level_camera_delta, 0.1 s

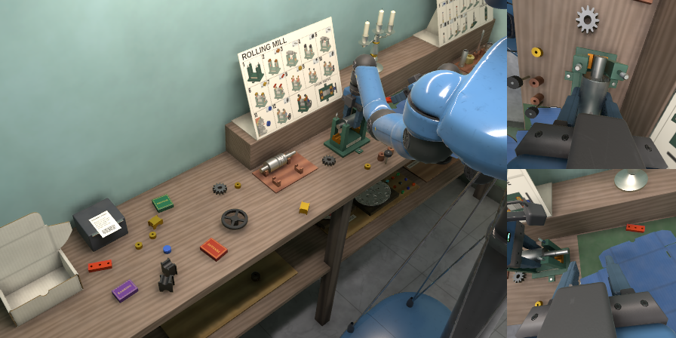R 538 1048 1566, -43 73 53, 77 0 64, 50. L 365 1122 1516, -7 100 -6, -64 0 77, 41. Base. Camera 1224, 1 67 74, 100 -1 0

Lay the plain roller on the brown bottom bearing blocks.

R500499499500500500500 L501513499500500500490 B500500500
